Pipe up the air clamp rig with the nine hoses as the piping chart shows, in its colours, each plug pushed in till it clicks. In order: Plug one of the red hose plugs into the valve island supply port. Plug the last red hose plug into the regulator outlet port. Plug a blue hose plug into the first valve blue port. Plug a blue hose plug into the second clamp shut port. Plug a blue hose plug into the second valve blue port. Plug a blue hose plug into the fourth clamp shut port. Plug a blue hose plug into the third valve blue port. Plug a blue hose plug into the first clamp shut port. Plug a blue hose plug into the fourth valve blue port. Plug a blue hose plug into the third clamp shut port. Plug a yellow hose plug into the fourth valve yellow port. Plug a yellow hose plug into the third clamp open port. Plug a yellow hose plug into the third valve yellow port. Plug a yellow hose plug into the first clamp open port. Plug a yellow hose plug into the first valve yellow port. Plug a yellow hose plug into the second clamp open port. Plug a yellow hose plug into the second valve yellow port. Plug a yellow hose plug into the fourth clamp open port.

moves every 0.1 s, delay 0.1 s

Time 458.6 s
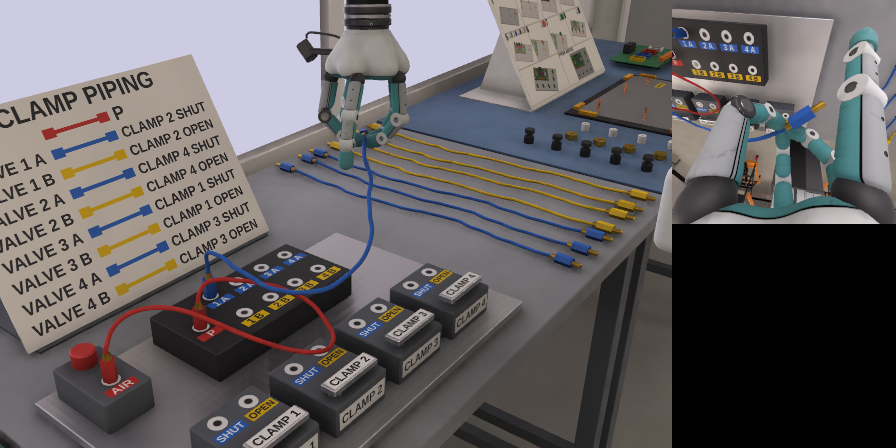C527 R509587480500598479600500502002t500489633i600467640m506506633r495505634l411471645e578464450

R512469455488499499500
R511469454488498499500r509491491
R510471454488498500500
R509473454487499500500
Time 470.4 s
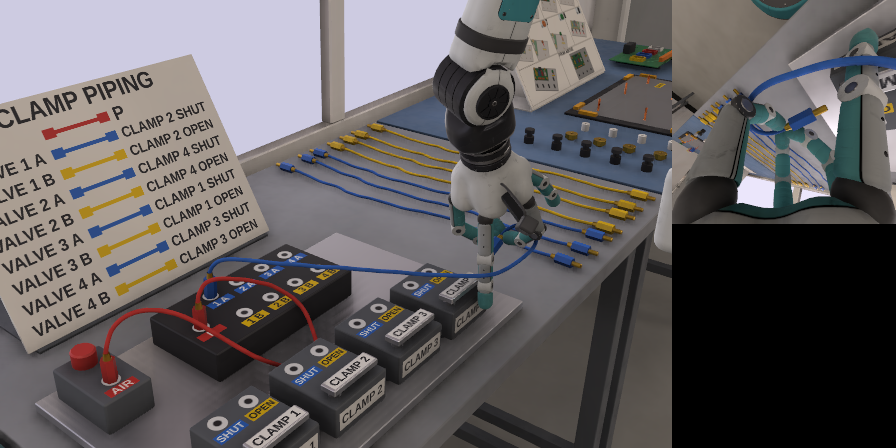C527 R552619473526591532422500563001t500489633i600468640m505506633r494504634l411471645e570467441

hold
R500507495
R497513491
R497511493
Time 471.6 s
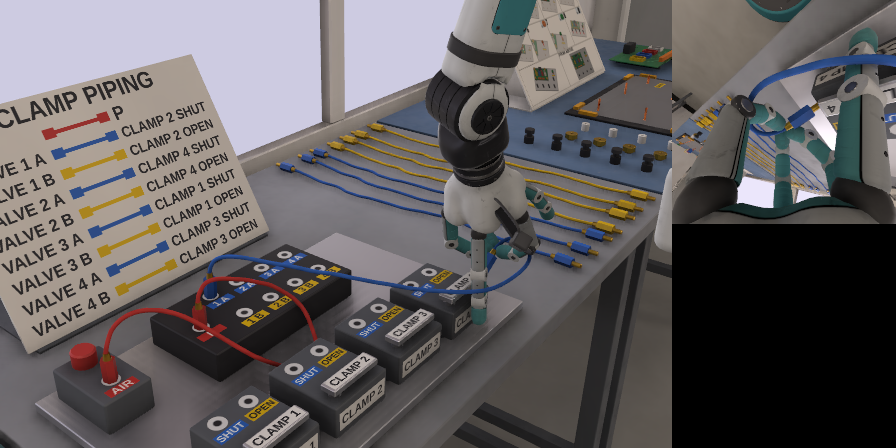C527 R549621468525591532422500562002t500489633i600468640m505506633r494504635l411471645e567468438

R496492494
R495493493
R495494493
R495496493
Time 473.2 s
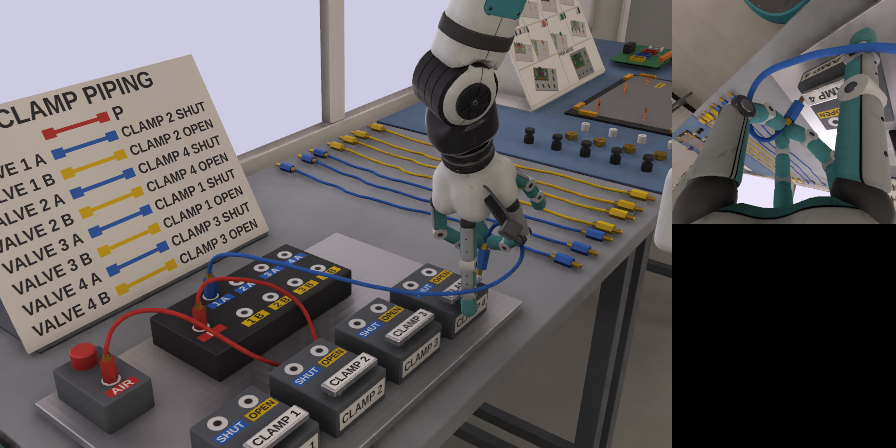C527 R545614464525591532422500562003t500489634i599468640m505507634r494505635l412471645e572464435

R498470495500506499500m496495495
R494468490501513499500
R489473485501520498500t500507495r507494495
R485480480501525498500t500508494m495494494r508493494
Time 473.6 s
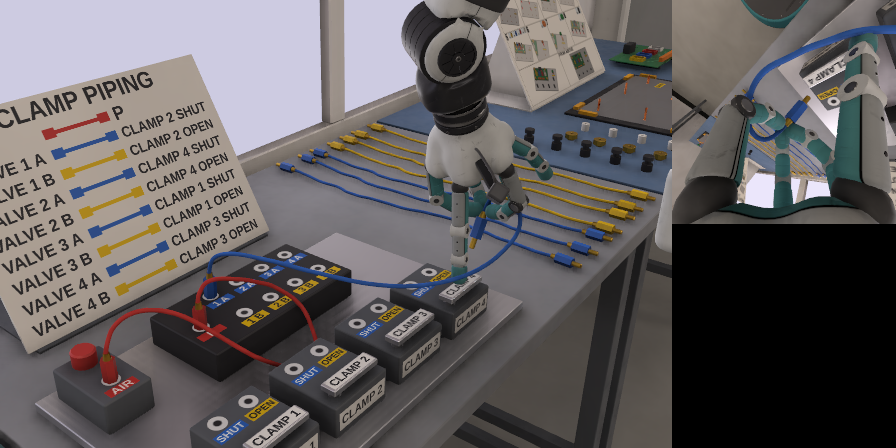C527 R543601460532591528435500576003t500488634i599468640m506507634r494505635l411471645e578460432

R483485476501528497500t500509492m495493493r508492492
R483487474501530497500t500511491m494492492r509491491
R482487474501531497500
R483488474500531497500t500512490m493491491r510490490
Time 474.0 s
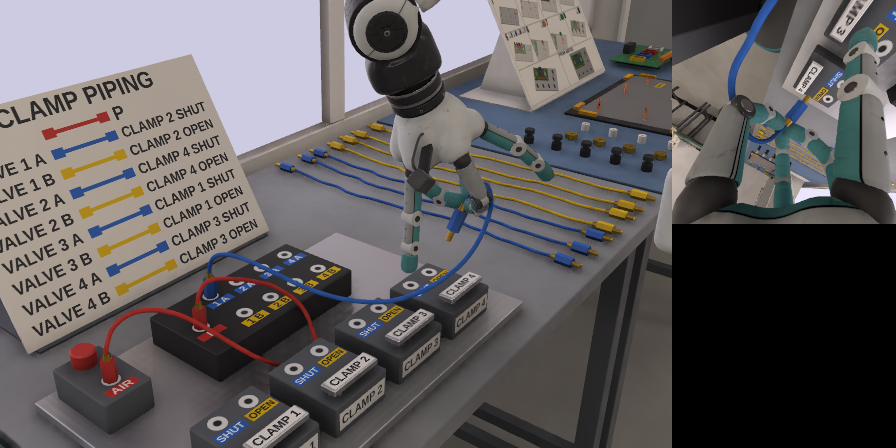C527 R535595448545589512474500597002t500489634i599468640m506507634r494504635l411471645e573463430

R483488473500531497500
R482488473500532497500
R482488473499532497500
R483488474499531497500
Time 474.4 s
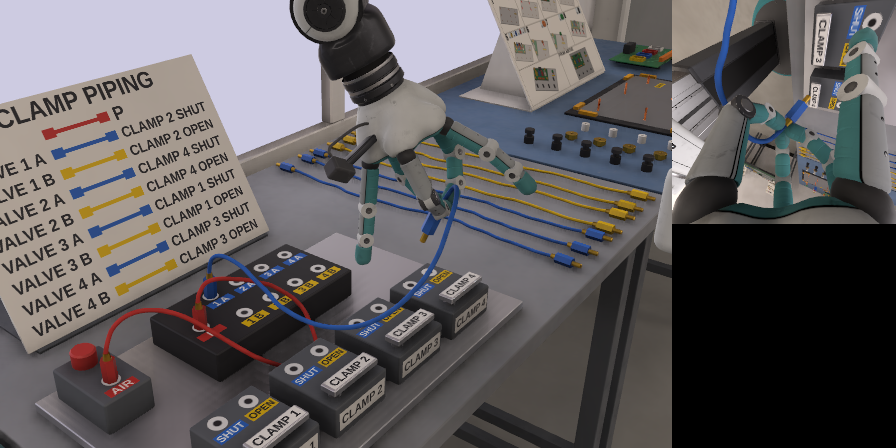C527 R527590435549586489522500597002t500489634i599468640m506506634r494504635l411471645e569465431

R483488474498531498500
R482488473498532498500
R483488473498532498500
R483488473497532498500
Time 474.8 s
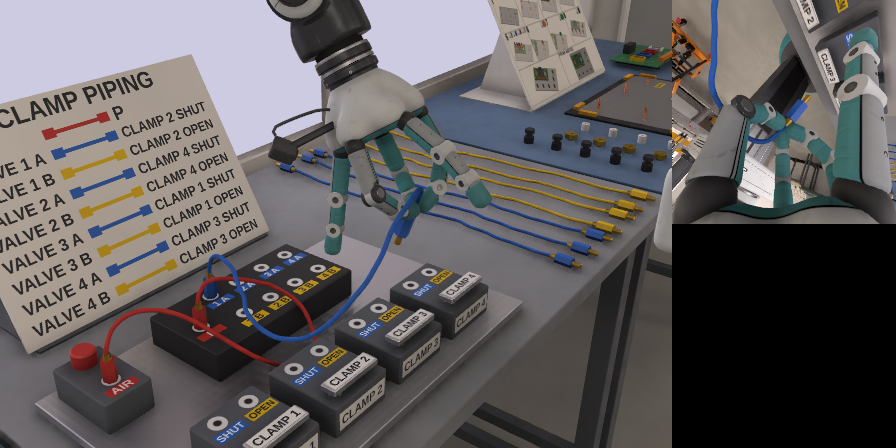C527 R518585422542584465565499576002t500489634i599468640m506506634r494504635l411471645e569466431

R483488473497532499500
R483488473497532499500
R483489473497532499500
R483492473497531499500
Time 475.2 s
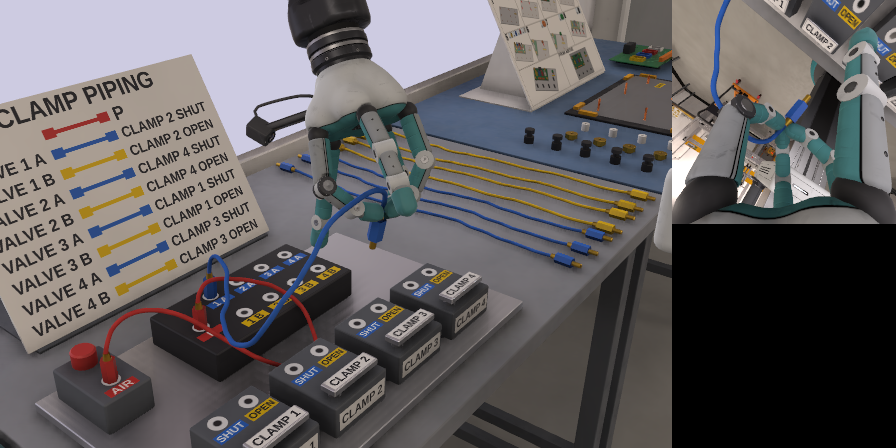C527 R509580409522581446593499537002t500489634i599468640m506506634r495504635l411471645e573463431

R483502473497531500500
R485515474497529501500
R492531482498520501500
R498544491499510501500
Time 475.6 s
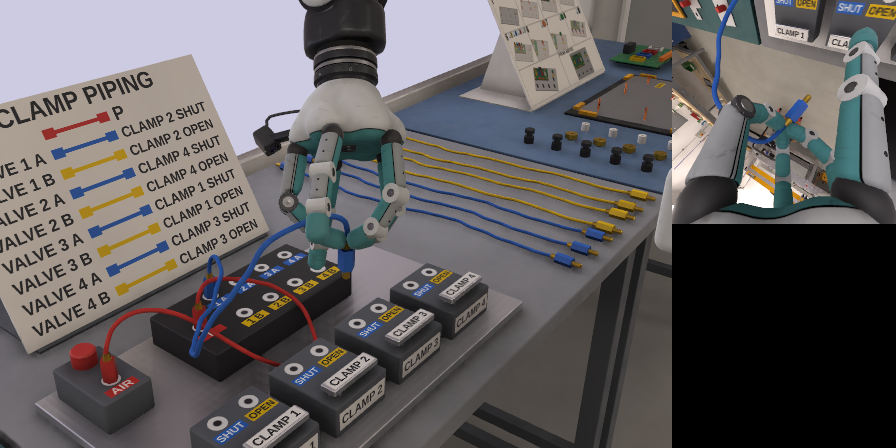C527 R502586398499579438600499498002t500489634i599468640m506506633r495504635l411471645e572463429

R501550497500504501500
R501548501
R494537508
R485524515
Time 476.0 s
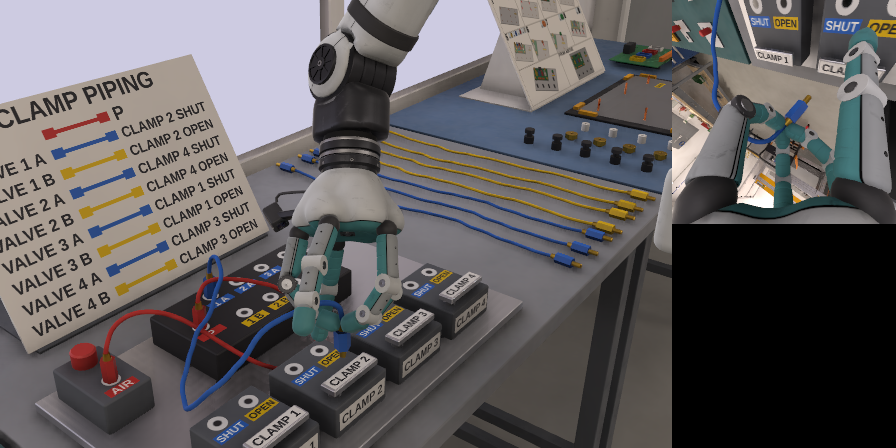C527 R500606398497579438600499494002t500489634i599468640m506506633r495504635l411471645e560473430

R479511520t500511491m494493492r508491492
R478504520t500508494m495496495r507494495l501500500
R481503517t500507495m496496496r506495496
R486506512
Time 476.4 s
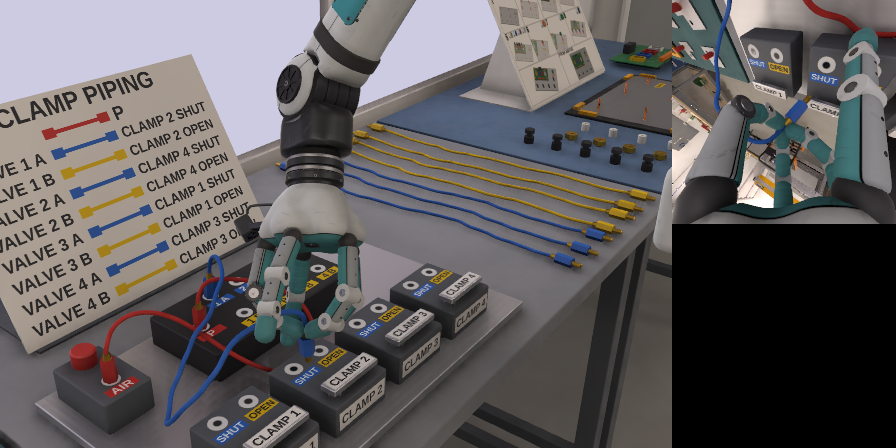C527 R490610406497579438600500494002t500488634i599468640m506506633r495504635l412471645e554480434

R492507507
R498505503l499500500
R501502501
hold
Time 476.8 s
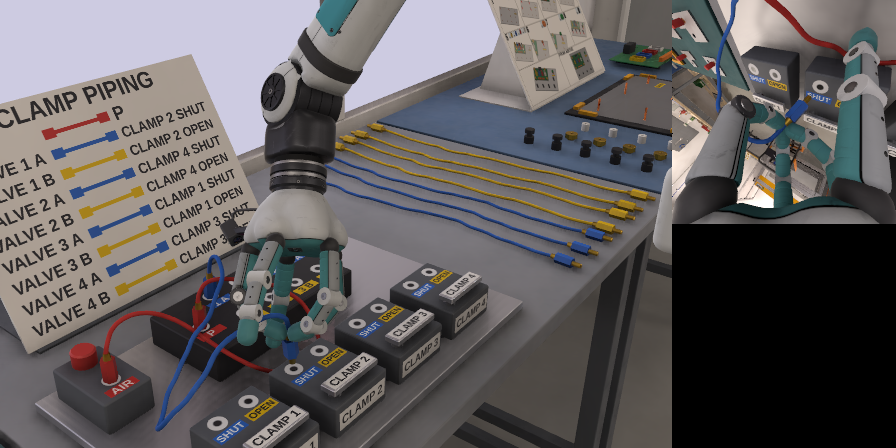C527 R488613408497579438600500494002t500488634i599468640m506506634r495505635l411471645e552483435

hold
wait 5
R500502506500501500500
R499506512
R501506508
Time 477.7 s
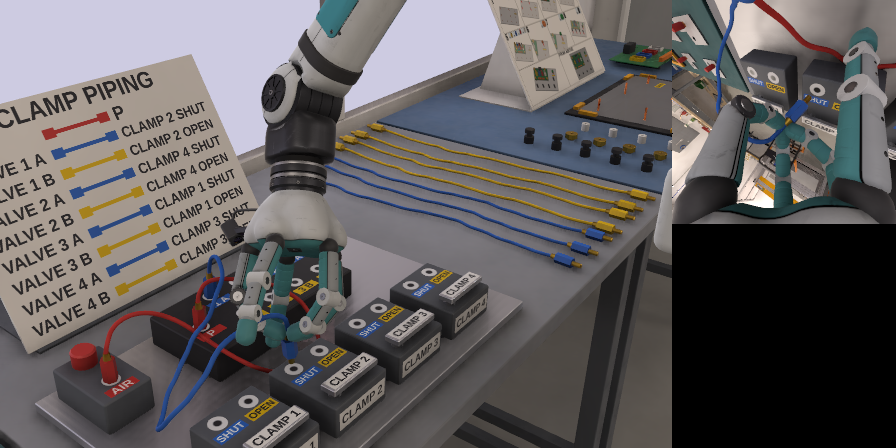C527 R487614410496579439600500493002t500488634i599468640m506506634r495505635l411471645e551484437

R504505500
R505503496
R504502496
R502502498
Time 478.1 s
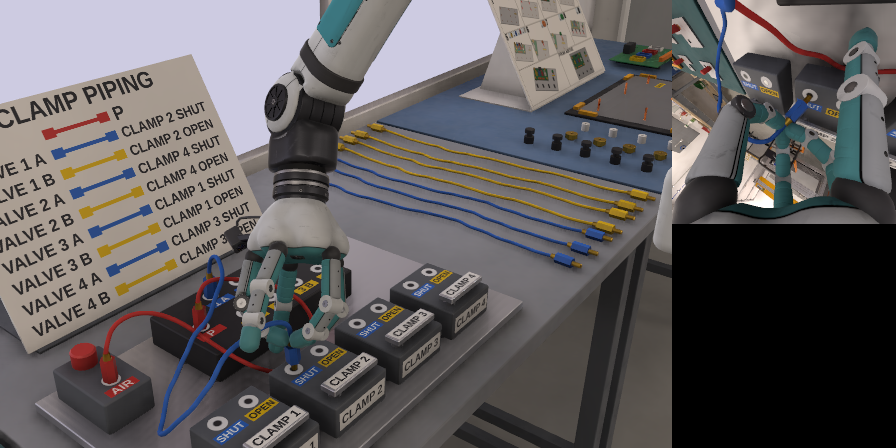C527 R488616410496579439600500493002t500488634i599468640m506506634r495505635l411471645e551485437

R501502500
R501502501
R501502502
R502501505t500508494m495495495r507493495
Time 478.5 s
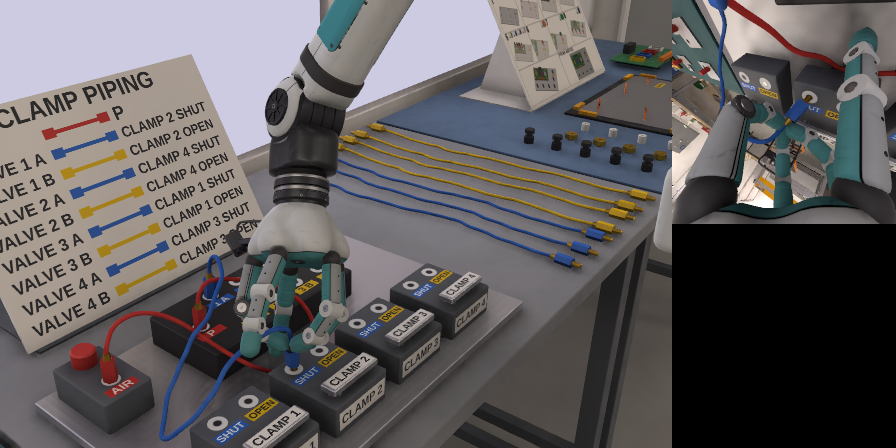C527 R488617410496579439600500493002t500488634i599468640m506506634r495504635l411471645e550486437

R502501507t500509493m494494494r508493494
R502501508t500510492m494493493r508492493
R502501508t500512491m493493492r509491492
Rt500513490m493492491r509490491
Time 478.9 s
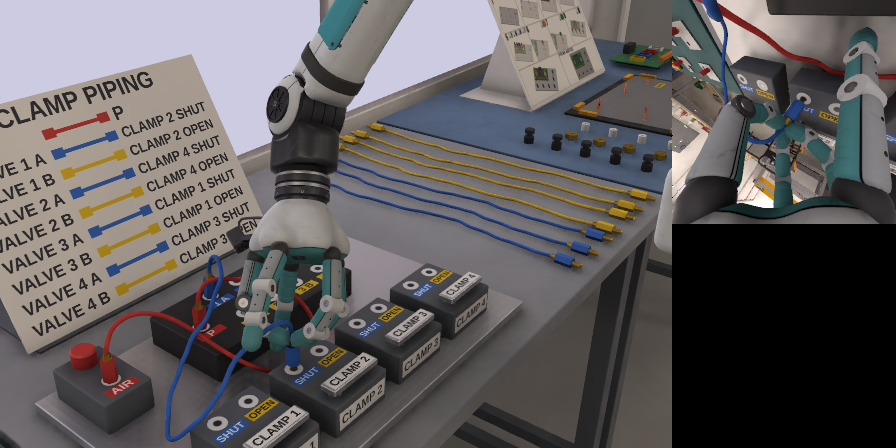C527 R488617413496579438600500493002t500488634i599468640m506506634r495504635l411471645e550486438

R502502501t500513489m493491490r510490490
hold
hold
hold
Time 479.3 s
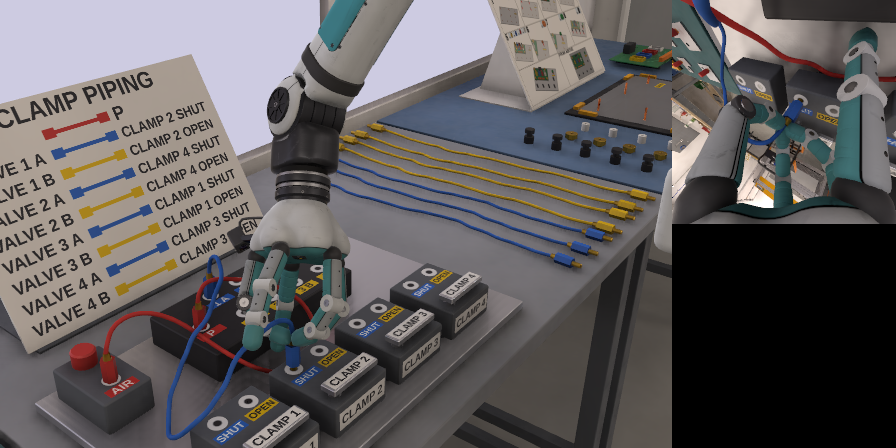C527 R488618413496579438600500493002t500489634i599468640m506507634r495504635l411471645e550487439

R501500501
R501501502
R501503502
R501504501
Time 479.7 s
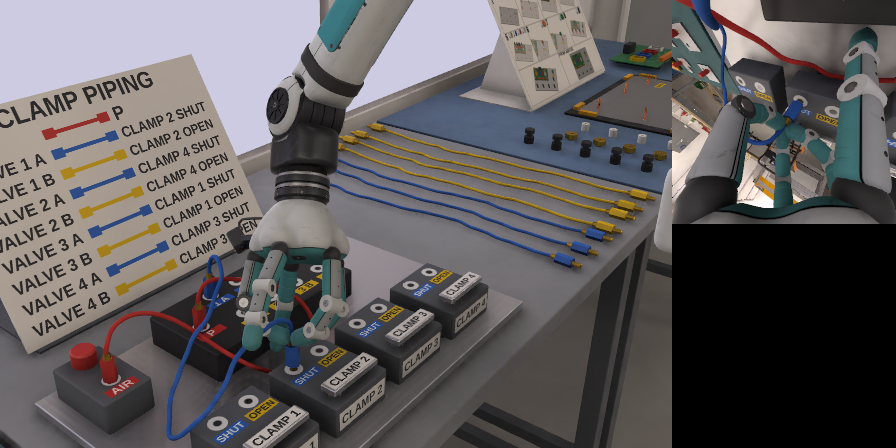C527 R488618413496579438600500493002t500489634i599468640m505507634r495504635l411471645e550487439

R501505500m493491491
R501507500
R501508501
R501508500
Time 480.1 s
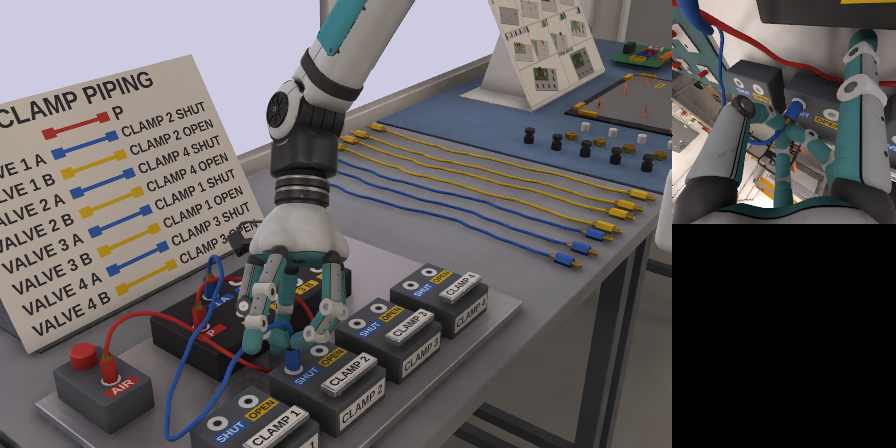C527 R488620413496579438600500493002t500489634i599468640m505507634r495504635l411471645e549488439

hold
hold
R501507501
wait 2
R501507500
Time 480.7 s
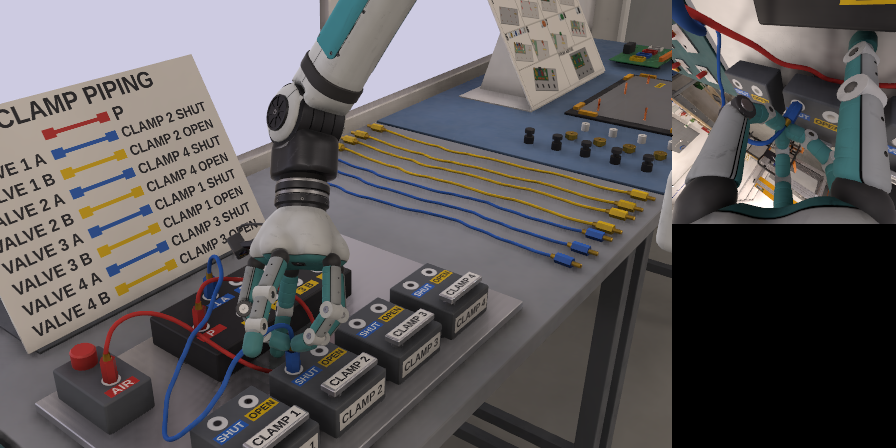C527 R488620413496579438600500493002t500489633i599468640m505507633r494504634l411471645e549489439

R502504500
R502500500
R502497499t500511491i501500499m494492492r509492492l498499499
Rt500504495i504499497m498498495r503498495l489496494
Rt500497498i511497491m503505498r497507498l483494490
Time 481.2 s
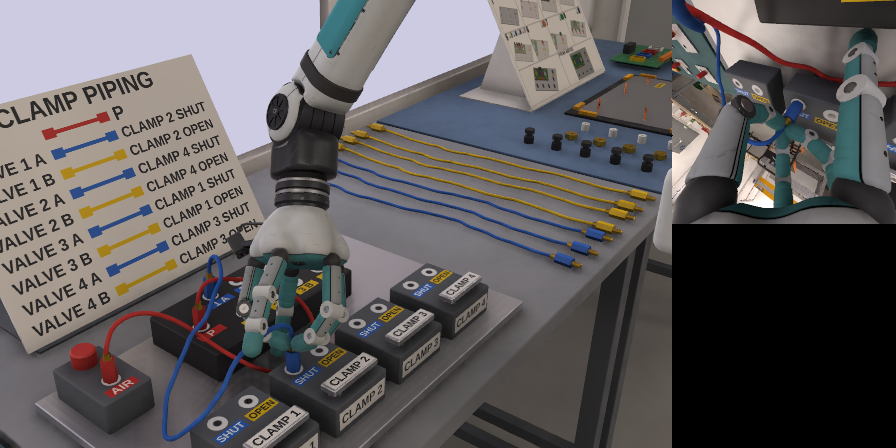C527 R488620413496579439600500493002t500489633i599468641m506507634r495505634l408470644e550488439

Rt500494499m504507499r495510500l486495491
Ri510497492r495510499l488496491
Rr497505500l492498493
Rl493498494
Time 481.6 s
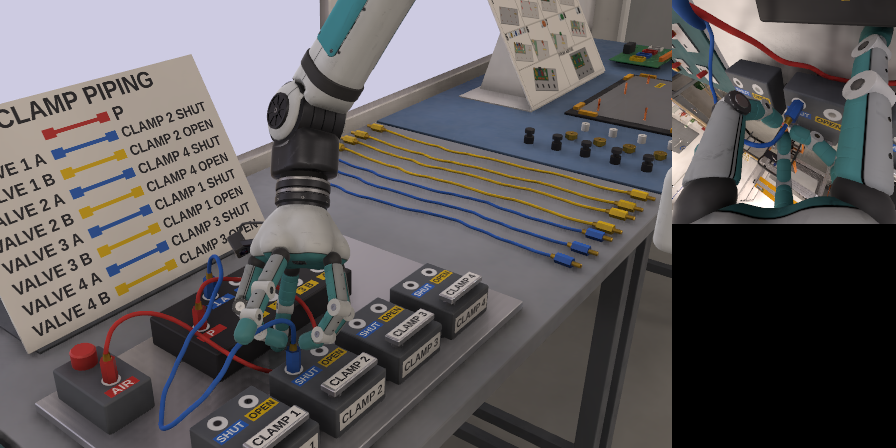C527 R488619413496579439600500493018t500483632i608465633m509513632r490514633l391465633e550487439

Ri504499496
Ri503499497
Ri502499498
Ri504498496
hold
Ri502499498
R501494503i502499498
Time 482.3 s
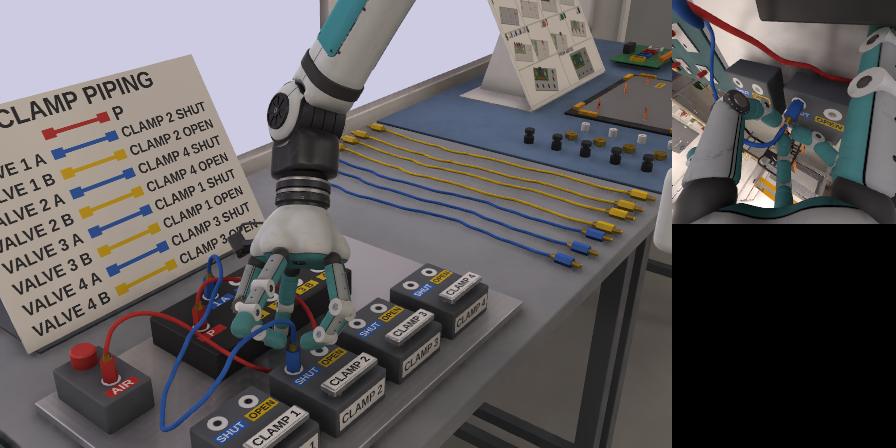C527 R488619413496579439600500493018t500483632i611464631m510514633r490514633l387464629e550488439

R502484506i502499498
R503477510
R504474514
R505470520t500497500i503496496m503503500r498503500
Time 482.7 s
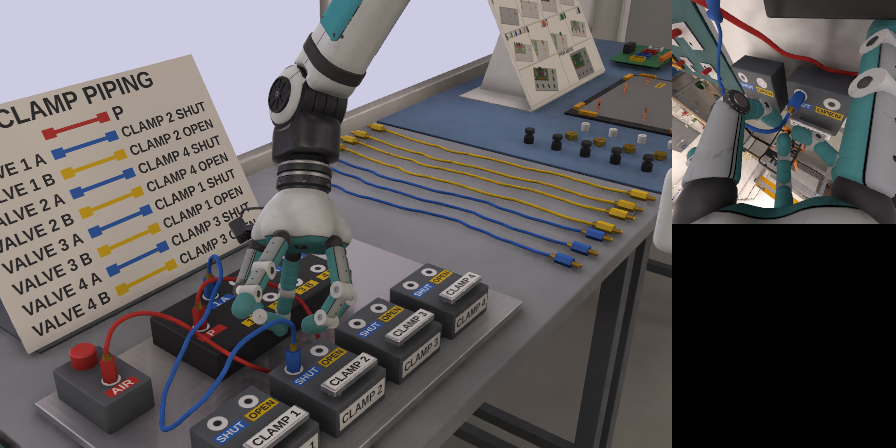C527 R489613415496578438600499493018t500483632i609467633m510514633r490514633l387464629e554482440

R507467525t500493500m505506500r496506500
R510465528t500490500i503498496m506508500r494508500
R510462529i503500497m505507500
R510459529504496500500i503500497
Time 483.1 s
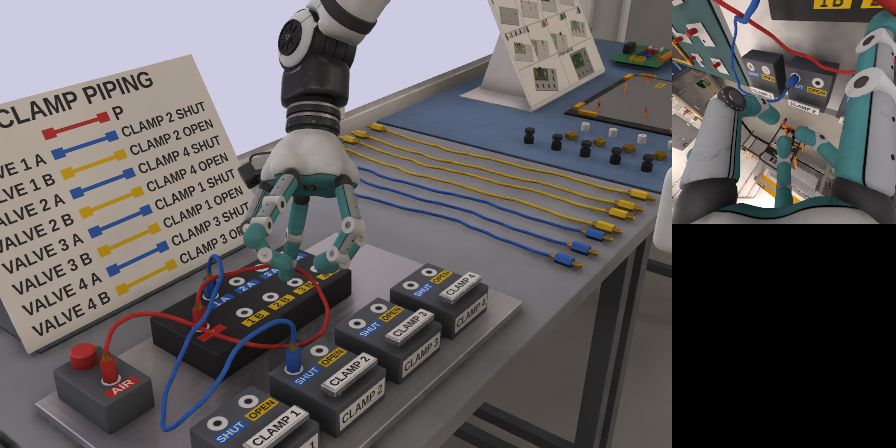C527 R492598427496579439600500493033t500475632i609463632m514520632r485520632l387464629e563474444

R510456528510491499500i503500498r499502500
R509455525515486500500
R508457521520482501500i504499496
R511464519521478502500
